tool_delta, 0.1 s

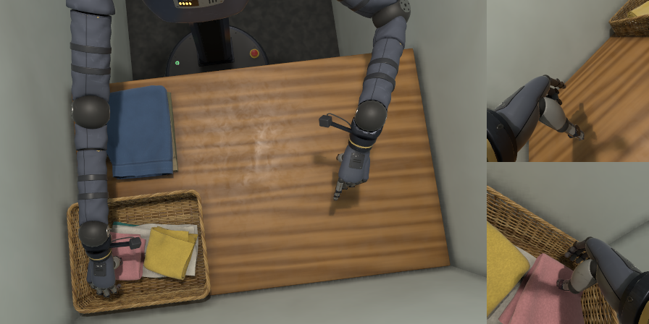R -374 1083 -236, -1 98 -20, -6 -20 -98, 52, tips 15 13 125, 21 80 126, 4 80 126, -13 81 122, -28 83 109. L 268 996 52, -3 98 -20, 15 21 97, 72, tips 15 13 123, 16 -105 124, 6 -43 74, -10 -40 66, -21 -39 59. Base. Camera 1169, 0 100 10, 100 0 0

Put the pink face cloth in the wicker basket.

R500501496500500500501t500500500i500500500m500500500r500501500l500500500 L500500500500500500499t500500500i500500501m500500500r500500500l500500500 B500500500
